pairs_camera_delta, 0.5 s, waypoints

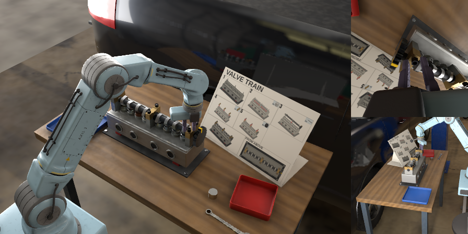R 59 37 1260, 1 77 64, -99 10 -10, 21. Base. Camera 1030, 0 -77 -64

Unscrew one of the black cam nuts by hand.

position x=-4 y=+6 z=-6 rotation rx=+0.3 ry=+46.4 rz=+38.9 | base forward=+0 left=+0 turn_left=+0.0
